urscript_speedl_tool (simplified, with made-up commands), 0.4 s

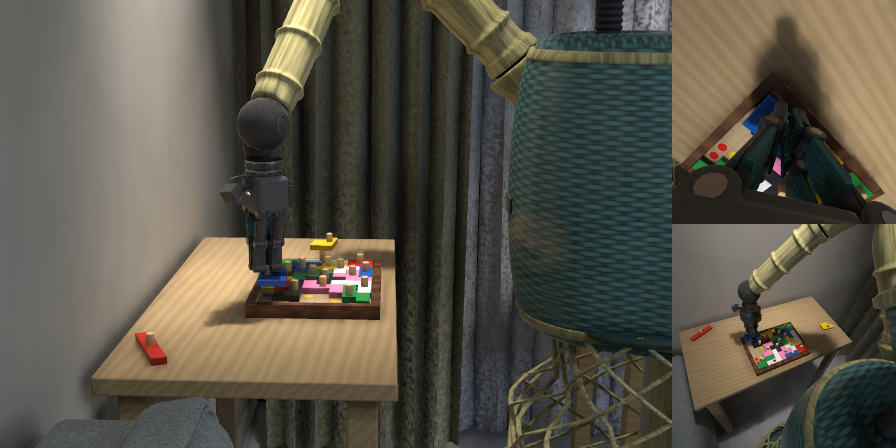R -120 415 1559, 0 100 -1, -45 0 89, 5. Camera 502, 0 22 98, 100 0 0

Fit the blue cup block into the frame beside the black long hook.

speedl(in_tool([0.000, 0.000, 0.031, 0.00, 0.00, 0.11]), a=5)
rq_move(255)
